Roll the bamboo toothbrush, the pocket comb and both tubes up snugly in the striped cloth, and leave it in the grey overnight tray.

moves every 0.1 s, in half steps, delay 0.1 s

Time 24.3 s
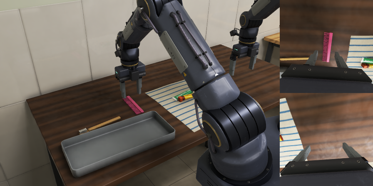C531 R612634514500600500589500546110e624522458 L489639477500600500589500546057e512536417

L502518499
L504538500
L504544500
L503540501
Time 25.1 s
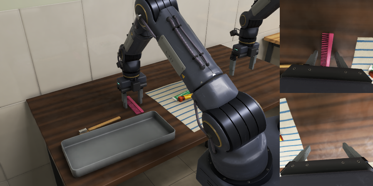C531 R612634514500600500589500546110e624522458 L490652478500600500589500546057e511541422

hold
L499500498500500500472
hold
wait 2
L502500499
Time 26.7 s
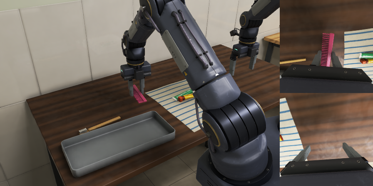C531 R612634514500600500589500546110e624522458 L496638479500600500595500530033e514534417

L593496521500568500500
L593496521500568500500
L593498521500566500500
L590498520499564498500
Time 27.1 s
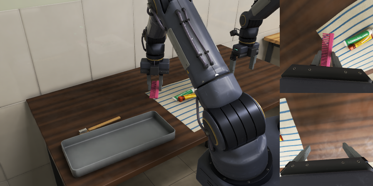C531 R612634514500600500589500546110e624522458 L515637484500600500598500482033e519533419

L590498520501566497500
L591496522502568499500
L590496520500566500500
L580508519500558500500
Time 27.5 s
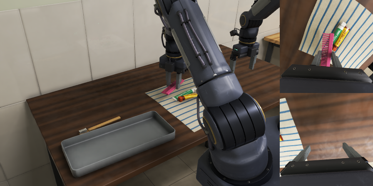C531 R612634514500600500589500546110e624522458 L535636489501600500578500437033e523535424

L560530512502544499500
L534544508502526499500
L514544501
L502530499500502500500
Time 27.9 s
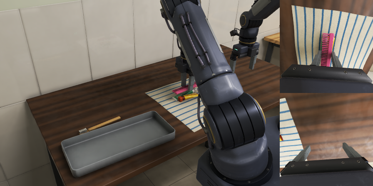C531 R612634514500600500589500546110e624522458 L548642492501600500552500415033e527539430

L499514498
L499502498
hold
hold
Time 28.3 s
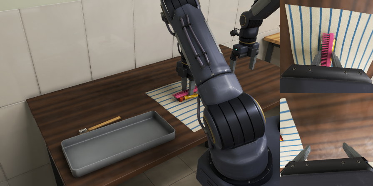C531 R612634514500600500589500546110e624522458 L548646492501600500551500414033e527542432

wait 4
L498498497500500500512
hold
hold
hold
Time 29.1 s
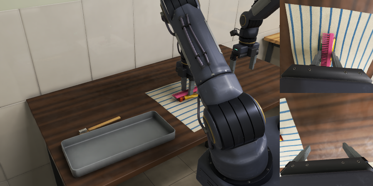C531 R612634514500600500589500546110e624522458 L548646492501600500552499414041e527541432

hold
hold
L501484497
L498454497
L478444485
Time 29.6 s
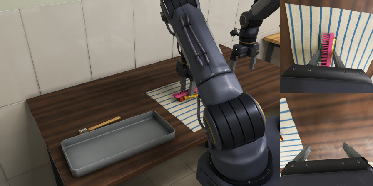C531 R612634514500600500589500546110e624522458 L548645492501600500552499414045e527541431

L442460467
L414484450500498500500
L404496444
L404502444500498500500
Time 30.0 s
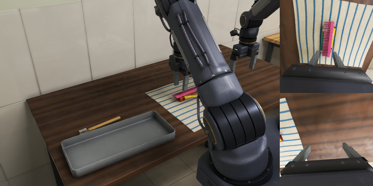C531 R612634514500600500589500546110e624522458 L537637486501600500552500415045e521535422

L403502443
L403502443501498502500
L406502445
L404502444500498500500
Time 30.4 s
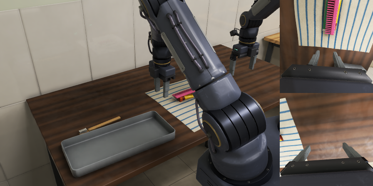C531 R612634514500600500589500546110e624522458 L517637474500600500553500415045e512532411

L401500444498498501500
L404500444498498501500
L404502444500498500500
L404502444500498500500
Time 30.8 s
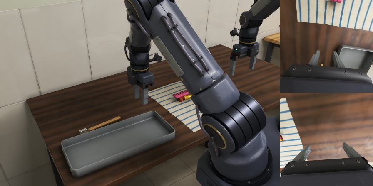C531 R612634514500600500589500546110e624522458 L496638463500600500554500416045e504531401

L403500443501498502500
L405502443501498502500
L406502445
L415500452498498501500
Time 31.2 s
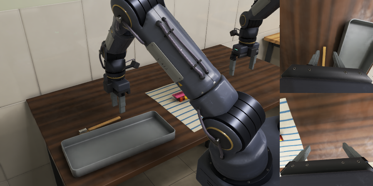C531 R612634514500600500589500546110e624522458 L475639451500600501555500417045e498532393

L432500461
L458500475500498500500
L481500488
hold
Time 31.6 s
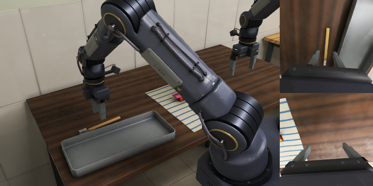C531 R611634514500600500589500546110e624522458 L460639443500600500557500418045e494535389

L502498499
hold
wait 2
L504498500
hold
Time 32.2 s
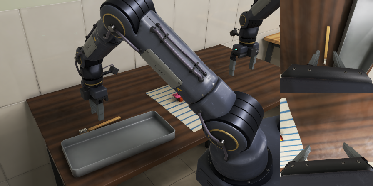C531 R612634514500600500589500546110e624522458 L459639443500600500557500418045e494535389

L503498501
hold
hold
L504516500501500502491
L508534502
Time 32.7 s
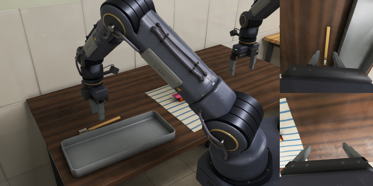C531 R612634514500600500589500546110e624522458 L459639443500600500557500418045e494535389

L508542502500502500500
L505540501
L502534499
L502528499
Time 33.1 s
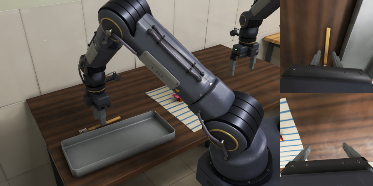C531 R612634514500600500589500546110e624522458 L460647444500600500556500417036e492538392

L502516499
hold
hold
L502498499500500500471
hold
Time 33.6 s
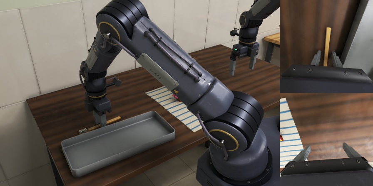C531 R612634514500600500589500546110e624522458 L460651444500600500556500417036e490540393

hold
hold
hold
hold
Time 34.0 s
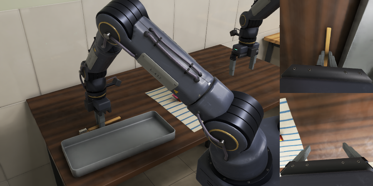C531 R612634514500600500589500546110e624522458 L461651444500600500556500417012e490540393

L502494499
L502470499
L504444500500500500504
L521432509
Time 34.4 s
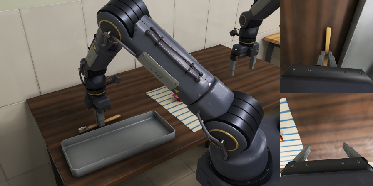C531 R611634514500600500589500546110e624522458 L460647444500600500556500417012e491539392

L540436521
L565458537
L584482546500502500500
L592494549
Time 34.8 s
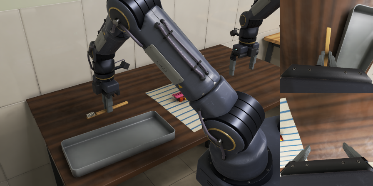C531 R612634514500600500589500546110e624522458 L471637450500600500556500417012e497533391

L592496549500502500500
L596496551
L594496552500502500500
L592494551
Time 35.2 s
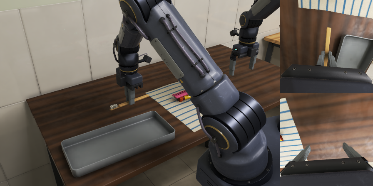C531 R612634514500600500589500546110e624522458 L491636460499600500555500416012e503531398

L592496551500502500500
L593496550
L592496549502502499500
L591494550502502499500e526512545
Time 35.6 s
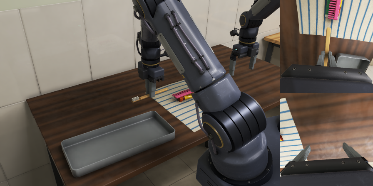C531 R612634514500600500589500546110e624522458 L510635471499600500554500416012e509531407

L592496551
L592496551500502500500
L592496549
L592496549500502500500
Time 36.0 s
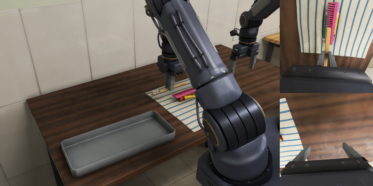C531 R612634514500600500589500546110e624522458 L530635483499600500553500415012e516533417

L587500547
L567518537502502499500
L543538524
L519544510
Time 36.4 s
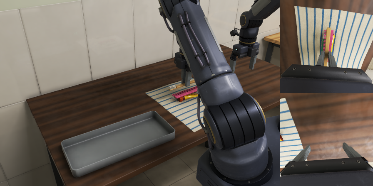C531 R612634514500600500589500546110e624522458 L547637492499600500552500414012e526537427

L505538501
L500522496
L498506497
hold
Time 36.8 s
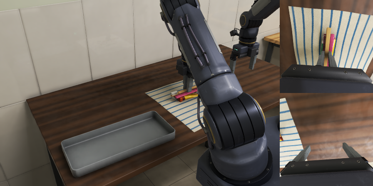C531 R612634514500600500589500546110e624522458 L548644493500600500552500414012e527541431

L499500498
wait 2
R501498497500500500460 L501500497500500500512
R501498497500500500460
R499498498500500500460
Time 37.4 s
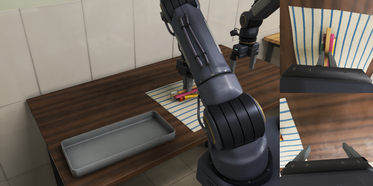C531 R612634514500600500589500546110e624522458 L548644493500600500552500414012e527541431

hold
hold
R501500497500500500460
R501500497500500500460
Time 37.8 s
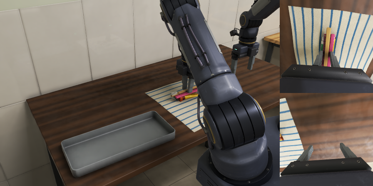C531 R612634514500600500589500546085e624522458 L548644493500600500552500414024e527541431

R501498497500500500460
R499498498500500500468
hold
hold
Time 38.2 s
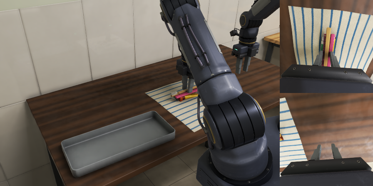C531 R612634514500600499589500546027e624522458 L548644493500600500552500414024e527541431

R501498497
R495498499502496499500 L499494498
R472502507502476499500 L499480498
R443508514500456500500 L494470501
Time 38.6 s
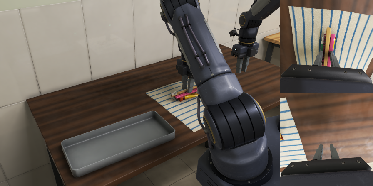C531 R611634514501600500587500549024e624522458 L548643493500600500552500414024e527541431

R426510519500442500500e468526525 L474474508
R418512522500434500500e465530527 L453486515
R415512521501432502500e466532529 L440498520
R418512522501434502500 L436506521
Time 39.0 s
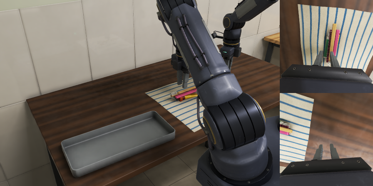C531 R594637519501600500557500582024e618527463 L541639495500600500552500414024e525540429

R418510522500434500500 L436508521
R416510523500432500500 L434508522500500500500
R413512522501432502500 L434508522
R416512523501434502500 L434508522
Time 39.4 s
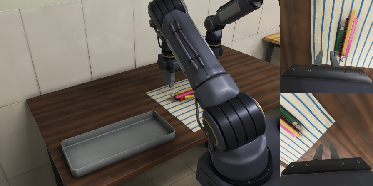C531 R577639524501600500511500599024e611534469 L527641500500600500552500414024e519545431

R418512522500434500500 L438506521
R420512521500434500500 L444506518500500500500
R429510517501442502500 L457504513
R446506515501456502500 L471502510
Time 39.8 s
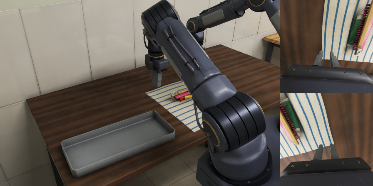C531 R559642529501600500463501593024e604545475 L514643505500600500552499414024e515552433

R472502507501476502500 L488500502
R491500500 L497500499
hold
R501500497500500500500 L502498499
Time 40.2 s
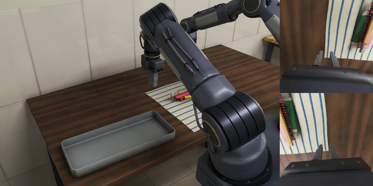C531 R553643531500600500449500586024e601551477 L511643506500600500552500414024e513554434

hold
R502502499 L502502499
R502518499 L502518496
R502534496 L502534496
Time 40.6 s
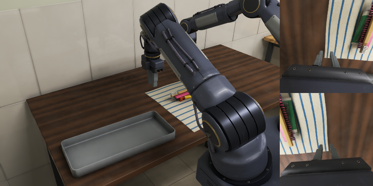C531 R553644531500600500449500586024e601551478 L512644506500600500552500414024e513554434

R502538496 L502536496
R502528499 L501528497
R502518496 L501518497
R501510497 L501512497
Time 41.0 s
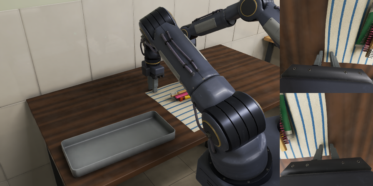C531 R553651531500600500449500586024e600555479 L512651506500600500552499414024e513557435

hold
R502506499
hold
hold
R501506497500500500476 L502506499500502500476
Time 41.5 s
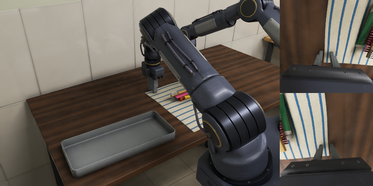C531 R553651531500600500449500586024e599555479 L512651506500600500552500414024e513558436

hold
R502504499 L501504497
hold
L500504500501500502500
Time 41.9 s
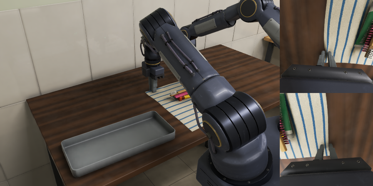C531 R553651531500600500449501586011e599555479 L512651506500600499551499414003e513558436

L500504500
R502502499
hold
hold
R507482492513500506500 L506482490511498507500
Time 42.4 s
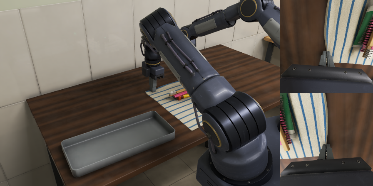C531 R553651531500600500449500586002e599555479 L512651506500600500551500414002e513558436

R511460482527500515500 L511460482525498516500
R518442471532500519500 L518442471532500519500
R521440465533500521500 L522442462533500521500
R524448461533500518500 L523448459533500521500
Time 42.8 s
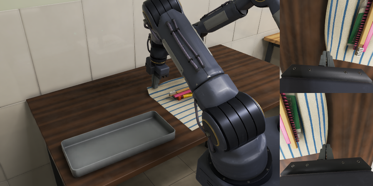C531 R556643527490598518450480584002e605541472 L514643502489598517550520416002e515544428

R526456457533500518500 L526456457532500519500
R530464451532500519500 L529464454532500519500
R531474450529500518500 L530474451531500517500
R528490456521500513500 L527490455521500513500
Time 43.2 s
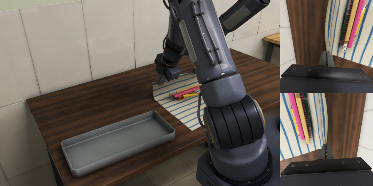C531 R561634517477589540454454576002e610525456 L520634492476588540545547424002e528527416

R524500461514500508500 L525502458511498507500
R521508465507500505500 L521508465507498505500
R520508463506500503500 L521508465507500505500e607498501
R521514465 L522514462e565502502
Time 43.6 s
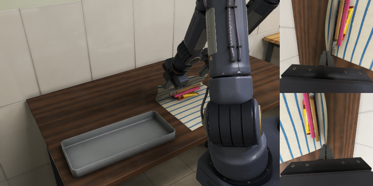C531 R566635509471583548458444571002e606521444 L525635484471583548542556429002e549521413

R517522469503500501500 L518524467
R515530473 L513530474
R516532475 L512530477
R516534475 L515530478
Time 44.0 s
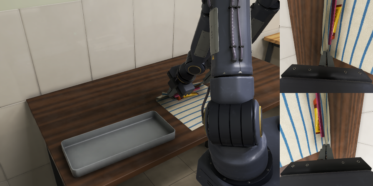C531 R570640503471582550458442570002e601522438 L528640478470582549542557429002e552522414

R512536481 L511534482
R506534490 L507534489
R502520496
L501504497
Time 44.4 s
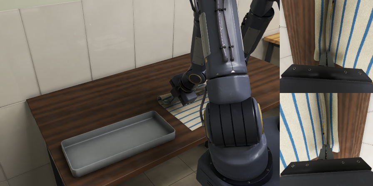C531 R572647500471582550458442570002e593527438 L530647475470582549542557430002e545525419

L501498497
hold
hold
hold
L499500498
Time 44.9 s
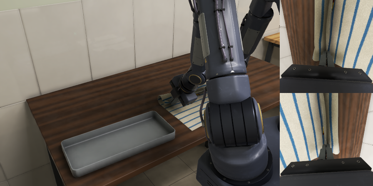C531 R572647500471582550458443570002e593528439 L530647475471582549542557430002e544525419

hold
hold
R501498497500500500520 L499500498500498500520
hold
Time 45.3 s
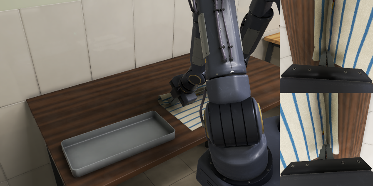C531 R572647500471582549458442570002e593528439 L530647475471582549542557430002e544525419

hold
L502498499
hold
hold
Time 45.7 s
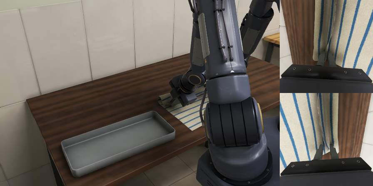C531 R572647499471582549458443570022e593528438 L530647475470582549543557430018e544526419

hold
R507490489496500498500 L506490487496500498500
R516480475489500493500 L513480474489500493500e549476469
R519474468483500491500 L520474466483500491500e595476464
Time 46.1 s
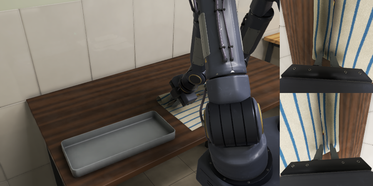C531 R572647499472583549457444571022e594527438 L530647474471583548543556429022e545525418

R519476468483500491500 L520474475488500491500e559478466
R517484474486500492500 L519482480491500492500e470482471
R514490476487500494500 L511490475486500492500e422486473
R512490477487500494500 L512490472486500492500e422490473
